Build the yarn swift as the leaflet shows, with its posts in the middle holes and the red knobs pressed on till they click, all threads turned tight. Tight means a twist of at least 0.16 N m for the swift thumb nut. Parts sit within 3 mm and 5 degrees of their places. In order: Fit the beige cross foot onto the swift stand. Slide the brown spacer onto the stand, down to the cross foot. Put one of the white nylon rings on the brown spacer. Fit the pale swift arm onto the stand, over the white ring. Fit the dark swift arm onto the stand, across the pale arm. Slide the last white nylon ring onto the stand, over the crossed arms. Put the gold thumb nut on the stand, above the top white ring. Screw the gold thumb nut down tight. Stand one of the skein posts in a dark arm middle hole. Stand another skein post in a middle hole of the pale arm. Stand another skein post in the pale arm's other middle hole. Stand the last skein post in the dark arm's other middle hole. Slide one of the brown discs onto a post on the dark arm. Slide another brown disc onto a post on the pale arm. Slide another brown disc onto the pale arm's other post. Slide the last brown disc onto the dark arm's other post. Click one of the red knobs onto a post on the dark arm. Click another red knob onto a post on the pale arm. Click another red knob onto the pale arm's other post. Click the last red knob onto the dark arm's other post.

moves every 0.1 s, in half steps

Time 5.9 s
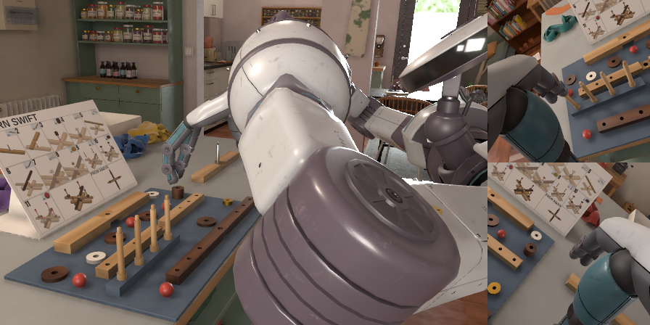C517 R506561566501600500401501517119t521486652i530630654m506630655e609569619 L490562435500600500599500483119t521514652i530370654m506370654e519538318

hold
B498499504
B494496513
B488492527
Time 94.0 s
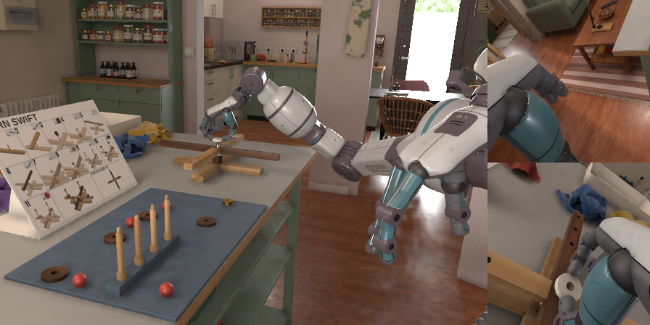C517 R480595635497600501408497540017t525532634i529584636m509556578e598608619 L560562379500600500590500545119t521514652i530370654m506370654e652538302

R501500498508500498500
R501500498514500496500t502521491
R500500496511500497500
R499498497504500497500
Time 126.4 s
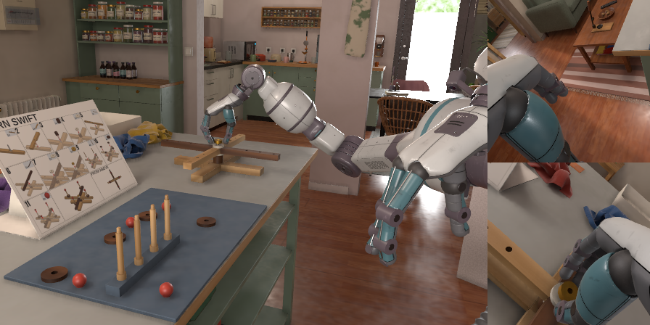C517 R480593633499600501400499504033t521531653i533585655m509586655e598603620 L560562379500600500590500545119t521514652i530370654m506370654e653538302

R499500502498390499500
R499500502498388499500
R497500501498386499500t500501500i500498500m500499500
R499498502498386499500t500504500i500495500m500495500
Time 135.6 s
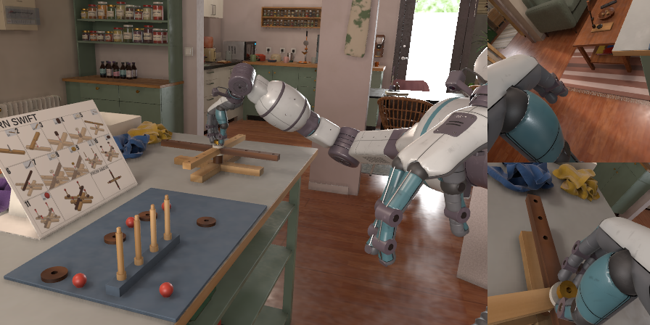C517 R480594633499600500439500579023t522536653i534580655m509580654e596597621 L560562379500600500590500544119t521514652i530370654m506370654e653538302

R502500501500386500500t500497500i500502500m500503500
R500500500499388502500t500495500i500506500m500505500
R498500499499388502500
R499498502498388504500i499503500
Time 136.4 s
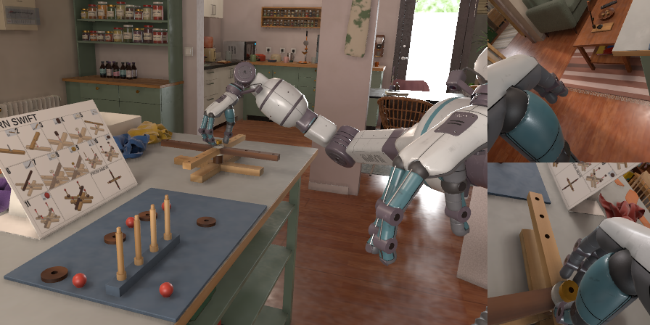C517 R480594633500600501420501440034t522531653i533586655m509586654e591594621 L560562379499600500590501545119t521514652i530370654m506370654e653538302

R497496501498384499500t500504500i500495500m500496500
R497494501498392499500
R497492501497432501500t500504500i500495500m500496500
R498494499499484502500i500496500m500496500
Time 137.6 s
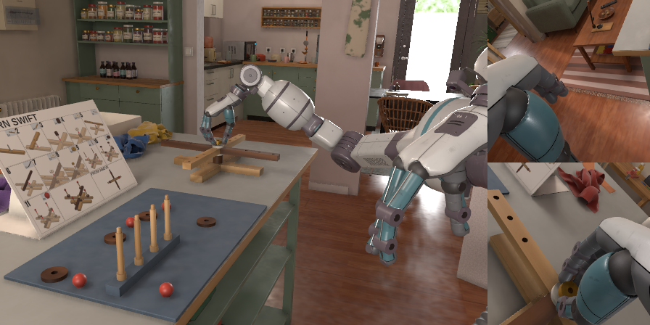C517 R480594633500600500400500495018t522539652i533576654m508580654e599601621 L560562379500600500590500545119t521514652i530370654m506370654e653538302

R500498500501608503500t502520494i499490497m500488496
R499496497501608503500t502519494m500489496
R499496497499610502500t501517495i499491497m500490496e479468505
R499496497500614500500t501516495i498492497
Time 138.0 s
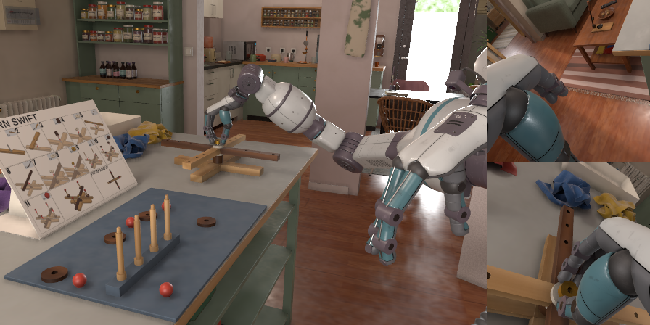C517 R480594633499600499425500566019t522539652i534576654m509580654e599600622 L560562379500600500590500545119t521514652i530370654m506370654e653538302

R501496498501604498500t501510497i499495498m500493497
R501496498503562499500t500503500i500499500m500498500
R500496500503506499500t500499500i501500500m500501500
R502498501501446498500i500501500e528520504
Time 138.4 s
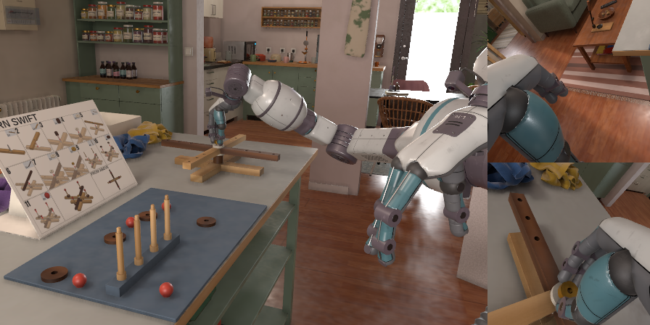C517 R480594633498600500460499592021t521537653i534577654m509581655e593594622 L560562379500600500590500545119t521514652i530370654m506370654e652538302

R502500501499406497500
R502500501501388498500t500500499i500501500m500501500
R502502501500388500500t499497500i500503500m500504500
R501502503499388502500t499495500i500506500m500505500
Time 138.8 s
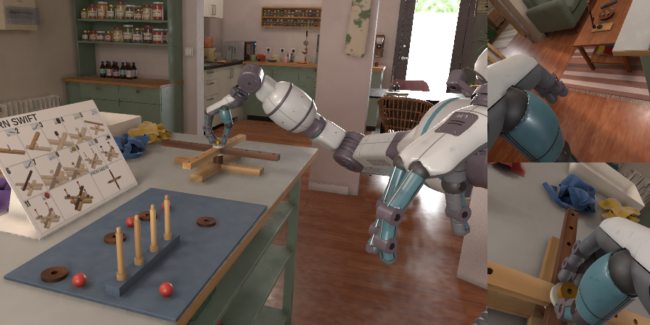C517 R480594633500600501411500545025t522535653i534579654m509582654e600601622 L560562379500600500590500545119t521514652i530370654m506370654e653538302

R501502503497388501500t499495500m500503500
R499500502497390501500t500497500
R500500500497390501500
R500500500498388499500
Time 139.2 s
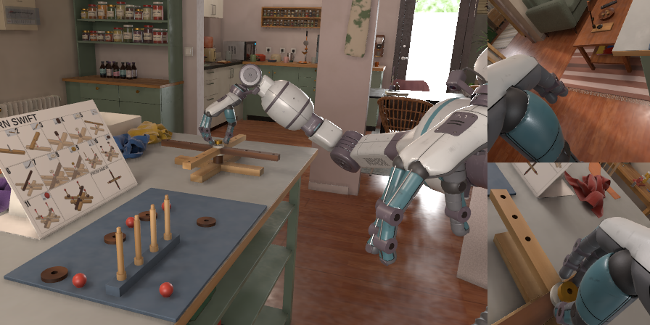C517 R480594633499600501405500470034t521531653i534585654m509586654e596599621 L560562379499600500590500545119t521514652i530370654m506370654e653538302

R499498502498386499500t500500501
R497496501498384499500t500502501i499498500m500497500
R497496501498384499500t500504500i499496500m500495500
R500496500498402499500t500506500m500495500
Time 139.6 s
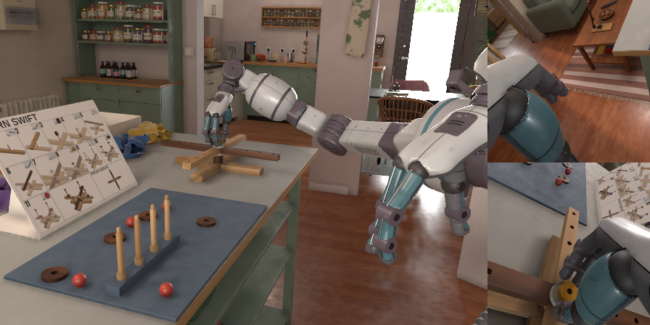C517 R480594633499600501455500411030t522533653i533583654m509583655e582582620 L560562379500600500590501545119t521514652i530370654m506370654e653538302

R500494500498442499500t500505500i500496500m500495500
Rt500499500i500496500m500496500
Rt500502499i501500500m500499500
Rt501511497i500497499m500496498
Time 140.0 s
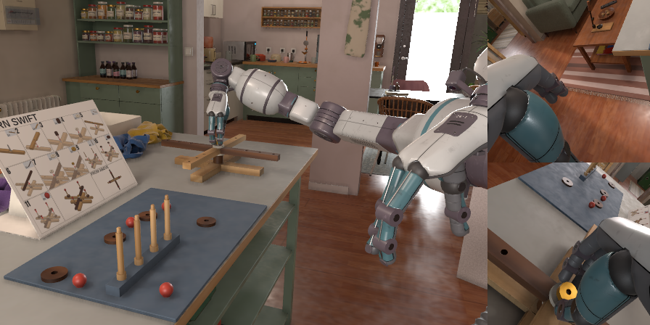C517 R480593633499600500479500402024t522534653i534579654m509579655e577574618 L560562379500600500590500545119t521514652i530370654m506370654e653538302

R500502500500516500500t501515496i499496498m500494497e517512507
R500502500500556500500t500511497i499497499m500495497
R501502498500592500500t500513497i499498500m499494498
R501502498499610502500t501516496i499496499m499493497
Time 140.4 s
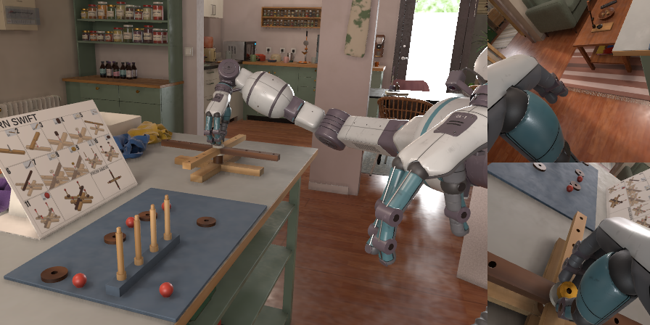C517 R480594634500600501448501415020t521537653i533578654m509579654e584583620 L560562379500600500590500545119t521514652i530370654m506370654e653538302

R501500498499612502500t502520494i499493498m499490496
R499500497498612504500t503522493i499492497e570576506
R499500497498610504500t503524492i499490497m500487495
R499500497500608504500
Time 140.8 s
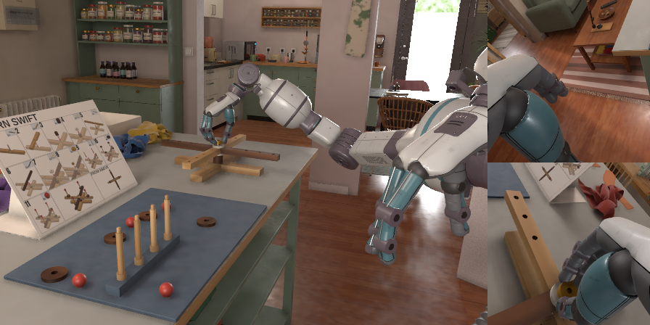C517 R480594633500600500403500477019t521539652i533577653m509578654e597598622 L560562379500600500590500545119t521514652i530370654m506370654e652538302

R499500497501606503500
R499500497501606503500t503522493i499492498m499488496
R499498497500606500500
R498498499500608500500t503520494i498493498m499489496
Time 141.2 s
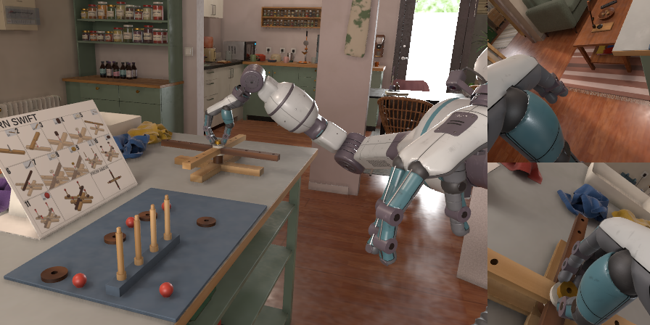C517 R480594633499600499413500549018t521539652i534577654m509578654e601601622 L560562379500600500590500545119t521514652i530370654m506370654e653538302

R498498499502600501500t502513496i499495498m500493497e469458503
R498498499502560501500t500504499i500498499m500498499
R497498501503510499500t500499500i501500500m500501500
R499498502501454498500
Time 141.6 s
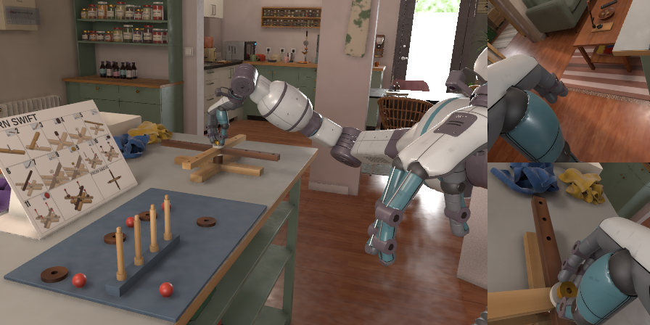C517 R480594633498600499441499581021t521537653i534577654m508579654e597596622 L560562379500600500590500545119t521514652i530370654m506370654e653538302

R499500502501414498500t500500499i500501500m500501500
R500502500501392498500t500500499i499502500m500501500
R500502500500388500500t499498500i499504500m500503500e510514499
R499502502499392502500t499496500i500505500m501505500
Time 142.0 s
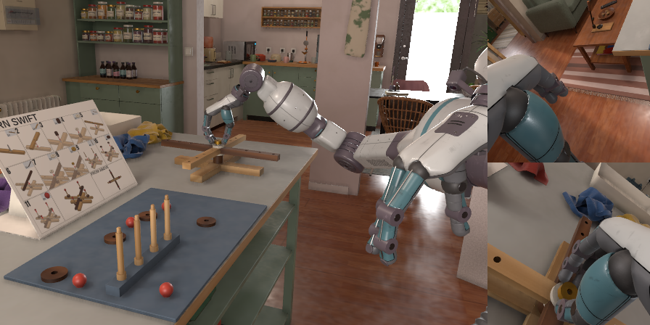C517 R480594633500600501404500527025t522535652i534580654m508581654e601601622 L560562379500600500590500545119t521514652i530370654m506370654e653538302

R501502503497394501500t499495501
R501500503497392501500t500497501i500503501
R500498500498390499500
R498500499498390499500
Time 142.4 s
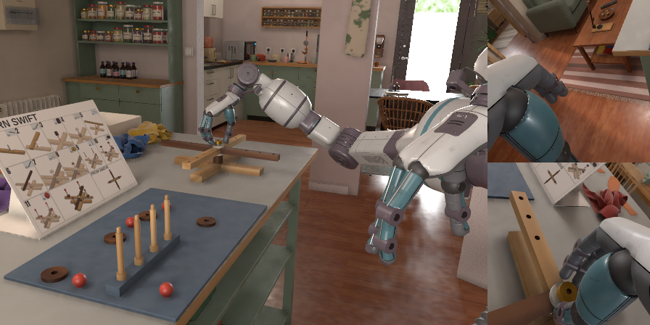C517 R480594633499600501411500454034t521530653i534585655m509585654e594595621 L560562379499600500590501545119t521514652i530370654m506370654e653538302

R498498499498388499500
R500498500498388499500
R502496501500396500500
R502496501501434498500
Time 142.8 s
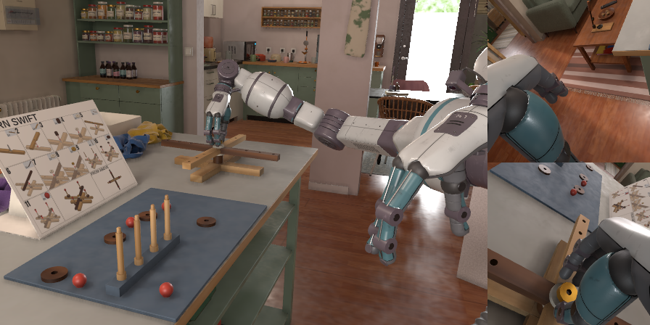C517 R480594633498600500468500405034t521531654i534585655m509585654e580578619 L560562379500600500590501545119t521514652i530370654m506370654e653538302

R500498500499474497500
Ri500501500
hold
Rt500504500i500497500m500498500
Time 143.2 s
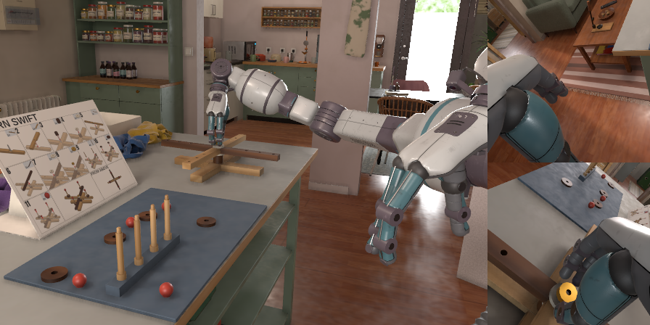C517 R480594633499600500479500402034t521531654i534585655m509585654e577573618 L560562379500600500590500545119t521514652i530370654m506370654e653538302

R500500500t500507500i500494500m500495500
R502498501i500494500m500495500
Rt500501500i500494500m500495500
R500500500500502500500i500494500m500495500
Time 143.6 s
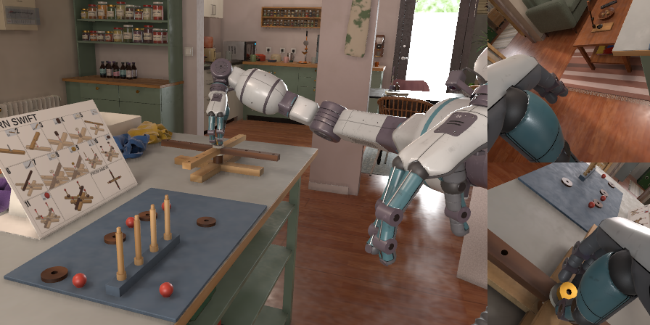C517 R480593633499600500479500402024t521535654i534579655m509580655e577573618 L560562379500600500590500545119t521514652i530370654m506370654e653538302

R500500500500518500500i500494500m500499500
R500504500500536500500t501509498i499496499m500497499
R500508500500546500500t503523493i498492496m499492496
R499510502500548500500t504534488i497486494m499486494
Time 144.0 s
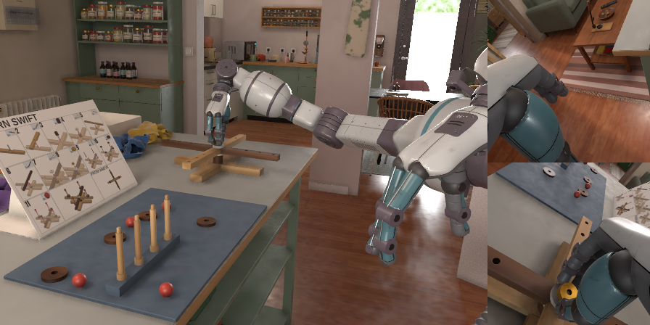C517 R480594633500600500459500409020t521536653i534575655m509578654e581580619 L560562379500600500590500545119t521514652i530370654m506370654e653538302

R499510502500548500500t505539484i497483493m499483492
R498508499500548500500t505537485m499484493
R498508499500548500500i497482494
R498508499499548502500
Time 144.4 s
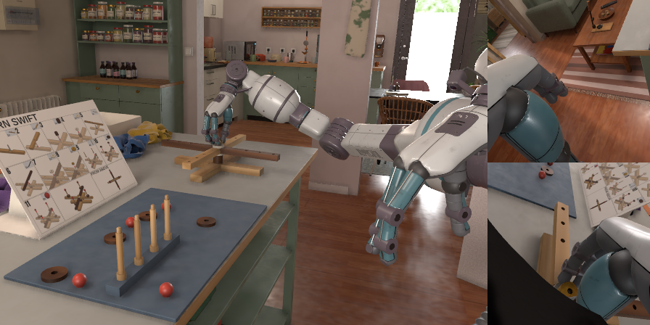C517 R480594633500600500431500427017t521538653i533575654m509577653e587590620 L560562379500600500590500545119t521514652i530370654m506370654e653538302

R498508499501548503500
R497508501500548500500
R497510501500548500500
R497510501500548500500
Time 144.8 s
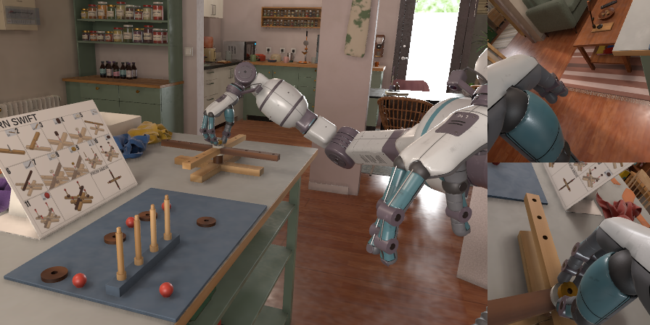C517 R480594633500600500411499454017t521538653i534575654m508577653e593597620 L560562379500600500590500545119t521514652i530370654m506370654e653538302

R497510501500548500500
R497508501500550500500
R497510501500550500500
R497510501502548501500
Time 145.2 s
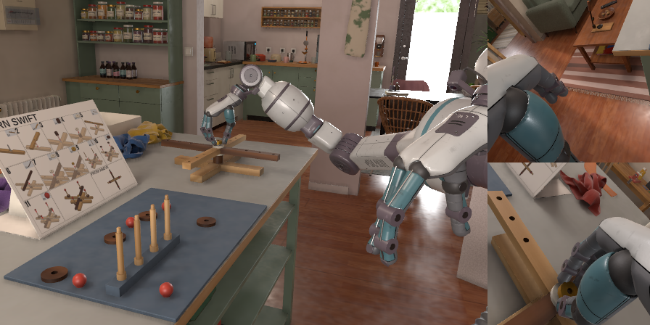C517 R480594633499600499401499487017t521538653i534575655m508577653e597602620 L560562379500600500590500545119t521514652i530370654m506370654e653538302

R497510501501548498500
R497510501501548498500
R497510501500548500500t503536486i497482493
R499510502500548500500
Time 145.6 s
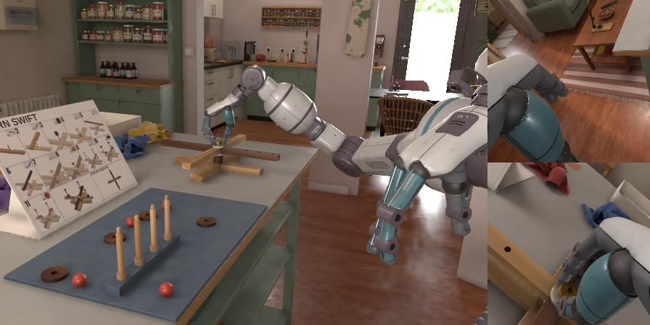C517 R480594633499600499402499520017t520538653i534575654m508577654e599604620 L560562379500600500590500545119t521514652i530370654m506370654e653538302

R499510502501548498500
R498510504501548498500
R498510504501550498500
R500510504501548498500t509536486i497484494
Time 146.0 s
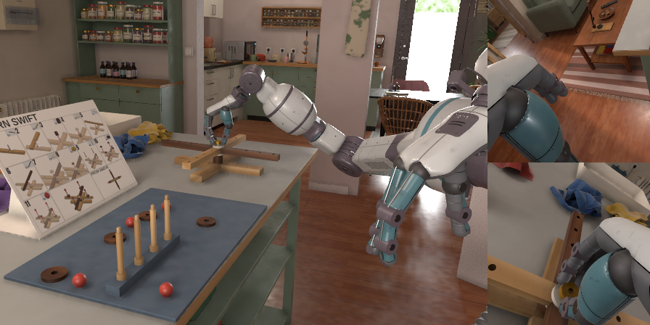C517 R480594633498600499414499551017t516539652i534574654m509578654e599604620 L560562379500600500589500545119t521514652i530370654m506370654e653538302

R499502502500500500500
hold
hold
hold
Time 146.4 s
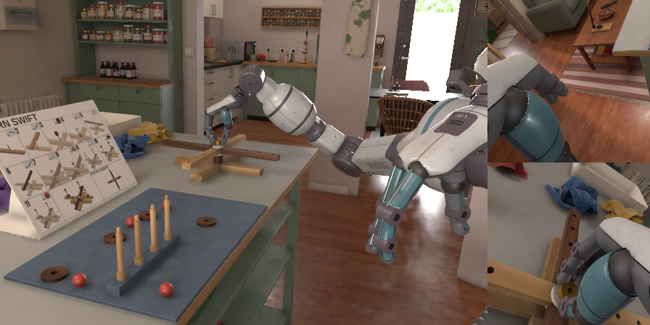C517 R480594633498600499414499551017t518539652i535574654m509578654e599604620 L560562379500600500590500545119t521514652i530370654m506370654e653538302

hold
hold
R499504502500506500500t509536485i496484493m499482492
R499506502500514500500
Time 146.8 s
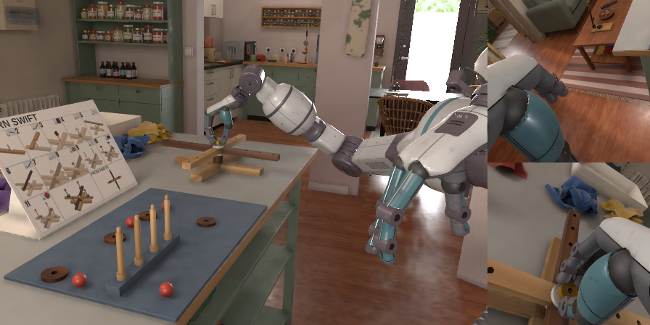C517 R480594633498600499415499552017t518539652i535574654m509578654e599604620 L560562379500600500590500545119t521514652i530370654m506370654e653538302

R499508502500520500500
R499508502499522497500
R499508502499520497500t512536486
R499502502500500500500
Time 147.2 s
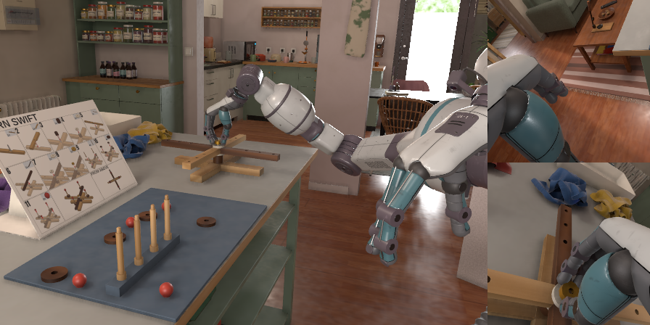C517 R480594633498600499422499563017t516539652i534574654m508578654e597603620 L560562379500600500590500545119t521514652i530370654m506370654e653538302

hold
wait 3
Rt511534488m499483493
R499500502t506517495i498492497m500492497
Rt500500499i500501500m501500500
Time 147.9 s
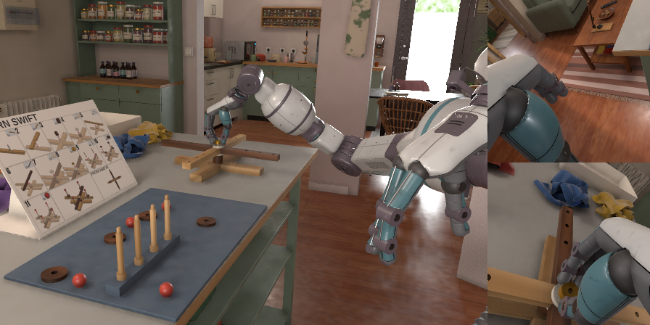C517 R480594633498600499420499560017t518538653i534574654m508578654e598603620 L560562379500600500590500545119t521514652i530370654m506370654e653538302

R500498500t500499500m500501500
hold
Rt501500500i500501500m500501500
R500500500t501500500i500501500m500501500
Rt501495500i500506500m500505500
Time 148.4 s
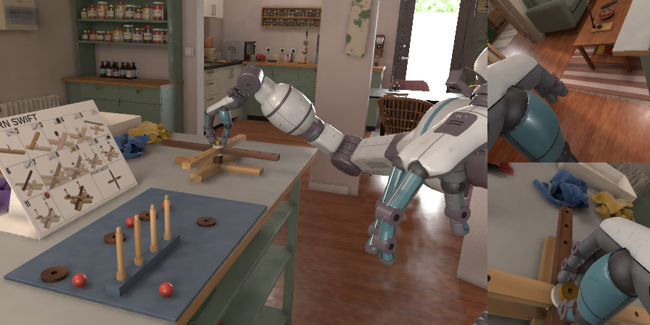C517 R480594633498600499420499560023t518536653i535577654m508581654e598603620 L560562379500600500590500545119t521514652i530370654m506370654e653538302

Rt503493500i499509500m500508500
Rt503495500i499509500m501506500
Rt502498500i499504500m501501500
Rt501501500
